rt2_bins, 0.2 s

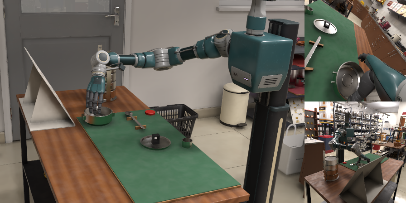R 606 -301 77, 2 4 -100, 43 90 4, 96, tips 15 -29 113, 22 122 113, 4 123 115, -13 123 111, -29 118 92. Base. Camera 1129 1317 737, -41 -85 -34, -91 41 5

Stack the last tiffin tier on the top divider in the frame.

0 128 127 120 128 128 128 0 128 128 128 128 128 128 128 128 128 128 128 128 128 128 128 128 128 128
